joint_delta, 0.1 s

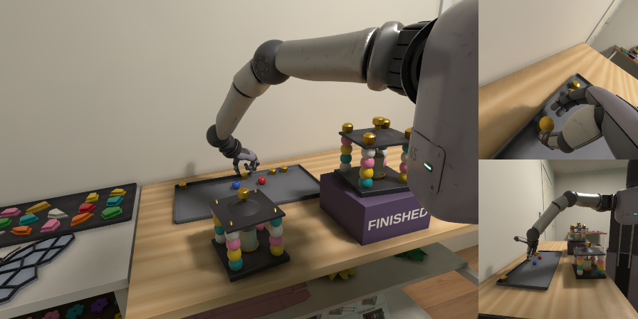R joints 99 31 -8 55 132 56 -24, 448 -545 858, 18 -29 -94, -85 -53 1, 33, tips 12 16 104, 20 62 105, 5 62 105, -8 34 55. Torso joints 832. Base. Camera 255 316 1239, 22 -91 -36, -98 -20 -9

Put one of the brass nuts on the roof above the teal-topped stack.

R466501514471504497500498t501503500i500497500m500498500r500500500 B500500500
